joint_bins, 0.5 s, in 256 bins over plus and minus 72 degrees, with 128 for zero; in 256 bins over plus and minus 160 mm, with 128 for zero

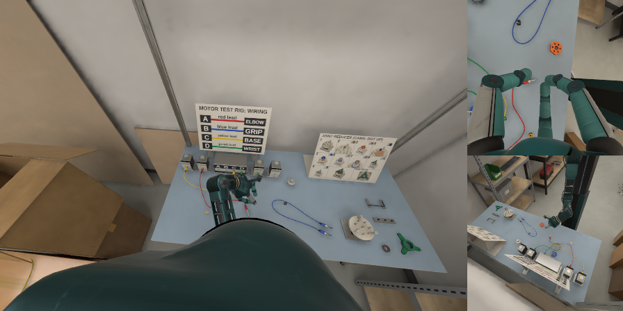R joints -31 -1 115 -47 -93 -165, 375 13 202, -8 -54 -84, -99 14 0, 17, tips 0 -35 153, 7 4 153, -7 4 152. Torso joints 807. Base. Camera 100 21 913, 57 17 -81, 29 -96 0

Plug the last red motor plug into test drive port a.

130 138 103 125 126 153 25 128 128 128 128 128 128 128 128 128 127 128 128 128
